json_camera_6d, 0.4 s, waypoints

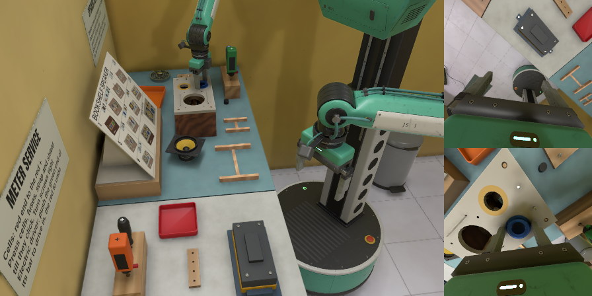R -87 -275 1576, 1 76 65, 41 -60 69, 60. L 226 73 877, 1 76 65, -60 -51 61, 110. Base. Camera 963, -1 -76 -65
{"right": {"position": [-0.087, -0.275, 1.576], "rotation": [-0.914, -0.259, 0.312, 0.405, -0.598, 0.692], "gripper": 0.060}, "left": {"position": [0.226, 0.073, 0.877], "rotation": [-0.799, 0.401, -0.449, -0.602, -0.515, 0.611], "gripper": 0.110}, "base": [0.000, 0.000, 0.000]}

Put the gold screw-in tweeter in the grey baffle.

{"right": {"position": [-0.086, -0.292, 1.562], "rotation": [-0.914, -0.259, 0.311, 0.405, -0.598, 0.692], "gripper": 0.060}, "left": {"position": [0.227, 0.073, 0.877], "rotation": [-0.799, 0.400, -0.449, -0.602, -0.515, 0.610], "gripper": 0.110}, "base": [0.000, 0.000, 0.000]}
